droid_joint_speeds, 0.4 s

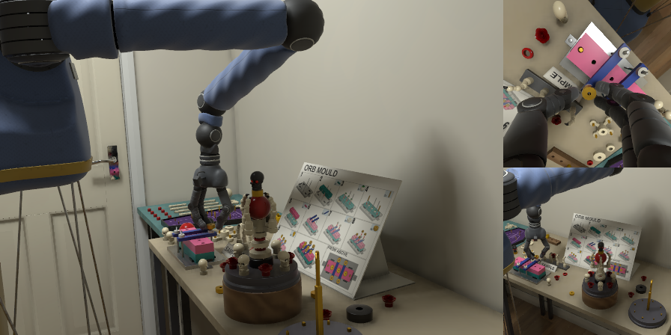R joints 92 13 -117 120 -64 -10 65, 517 54 106, -2 2 -100, -62 78 3, 26, tips 0 -25 176, 15 24 178, -15 24 178. Torso joints 836. Base. Camera 52 -1442 505, 37 92 -15, 92 -38 -5

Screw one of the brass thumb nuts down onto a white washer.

[0.10, -0.09, -0.15, -0.04, 0.15, 0.08, -1.79, 0.83, 0.000, 0.000, 0.000, 0.000, 0.000, 0.000, 0.000, 0.000, 0.000, 0.013, 0.000, 0.000, 0.000]
